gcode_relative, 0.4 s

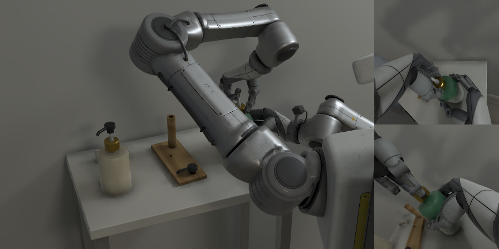R 512 295 78, -5 96 -26, 100 5 0, 70, tips 11 7 134, 25 93 135, 7 94 135, -11 95 131. L 511 293 147, -1 0 -100, -45 -89 0, 30, tips 15 -28 134, 26 -75 135, 7 -75 135, -11 -43 68. Camera -927 379 952, 86 3 -51, 2 -100 -3

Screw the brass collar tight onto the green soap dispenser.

T1 G91 G1 X-0.2 Y-0.3 Z0.2 A0.0 B0.0 C0.0 S55.8
T2 G91 G1 X-1.4 Y-0.6 Z0.0 A-0.4 B-0.2 C-46.7 S15.6
T2 M100 (thumb) 0.2 -2.9 -1.2
T2 M100 (index) -0.6 2.0 -0.1
T2 M100 (middle) -0.5 1.3 -0.2
T2 M100 (ring) 0.0 -1.5 -4.3
